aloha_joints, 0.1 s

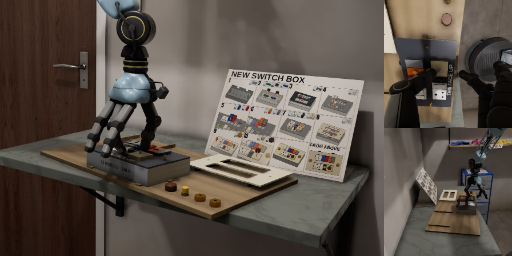R joints 5 40 -36 115 39 37 126, 549 -323 102, -1 1 -100, -97 22 1, 52, tips 0 -39 176, 30 108 169, 0 36 178, -30 107 170. Torso joints 529. Camera -355 -970 374, 86 46 -20, 48 -88 4
[0.093, 0.702, -0.622, 2.009, 0.675, 0.654, 2.205, 0.34, 0.000, -0.039, 0.176, 0.030, 0.108, 0.169, 0.000, 0.036, 0.178, -0.030, 0.107, 0.170, 0.529]

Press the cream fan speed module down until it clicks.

[0.097, 0.679, -0.616, 2.063, 0.686, 0.605, 2.175, 0.34, 0.000, -0.039, 0.176, 0.030, 0.122, 0.159, 0.000, 0.036, 0.178, -0.030, 0.121, 0.160, 0.529]
